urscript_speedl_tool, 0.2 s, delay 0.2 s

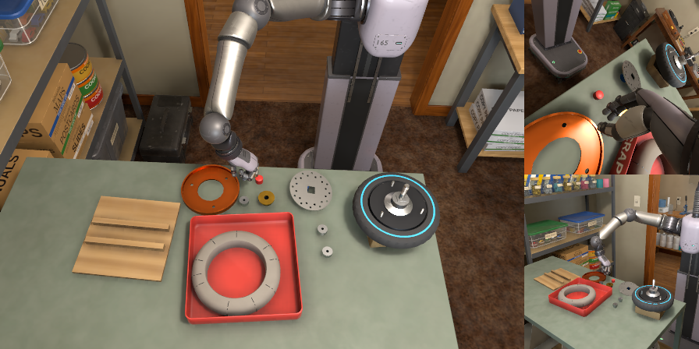R -62 913 653, -27 96 1, 96 27 -1, 13, tips 13 27 105, 20 52 106, 5 52 105, -9 34 56. Base. Camera 984, 0 81 58, 100 0 0

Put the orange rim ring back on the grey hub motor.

speedl(in_tool([0.002, 0.007, 0.027, 0.00, 0.00, 0.00]), a=5)
rq_move(214)
set_thumb([0.000, 0.000, 0.000])
set_index([0.000, 0.000, 0.000])
set_middle([0.000, 0.000, 0.000])
set_ring([0.000, 0.000, 0.000])
set_base([0.000, 0.000, 0.00])
